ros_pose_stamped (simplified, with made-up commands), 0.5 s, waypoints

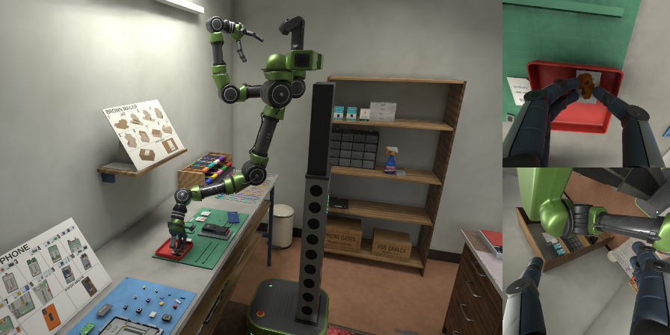R 306 -111 1762, -57 -42 -71, 50 51 -70, 126, tips 0 -75 146, 12 74 147, -12 74 147. L 455 518 887, -1 -1 -100, 0 100 -1, 19, tips 0 18 145, 12 -18 147, -12 -18 147. Base. Camera -202 1627 1694, 26 -91 -31, -96 -28 2
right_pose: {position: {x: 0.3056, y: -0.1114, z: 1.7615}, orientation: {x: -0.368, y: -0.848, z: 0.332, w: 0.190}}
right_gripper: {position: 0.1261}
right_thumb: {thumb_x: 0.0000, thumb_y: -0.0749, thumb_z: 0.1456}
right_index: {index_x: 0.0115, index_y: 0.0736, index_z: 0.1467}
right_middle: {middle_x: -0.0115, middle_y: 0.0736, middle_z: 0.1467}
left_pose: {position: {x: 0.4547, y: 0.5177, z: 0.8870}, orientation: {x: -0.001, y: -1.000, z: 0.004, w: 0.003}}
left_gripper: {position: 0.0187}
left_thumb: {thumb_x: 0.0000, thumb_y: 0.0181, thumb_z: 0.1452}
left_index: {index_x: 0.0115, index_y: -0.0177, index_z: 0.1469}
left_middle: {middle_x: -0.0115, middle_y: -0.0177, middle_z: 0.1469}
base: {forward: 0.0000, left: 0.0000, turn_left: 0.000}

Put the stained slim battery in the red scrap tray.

right_pose: {position: {x: 0.3059, y: -0.1110, z: 1.7615}, orientation: {x: -0.368, y: -0.847, z: 0.332, w: 0.189}}
left_pose: {position: {x: 0.4549, y: 0.5177, z: 0.8848}, orientation: {x: -0.001, y: -1.000, z: 0.003, w: 0.003}}
left_gripper: {position: 0.0254}
left_thumb: {thumb_x: 0.0000, thumb_y: 0.0223, thumb_z: 0.1452}
left_index: {index_x: 0.0115, index_y: -0.0207, index_z: 0.1460}
left_middle: {middle_x: -0.0115, middle_y: -0.0209, middle_z: 0.1466}
base: {forward: 0.0001, left: -0.0001, turn_left: 0.000}
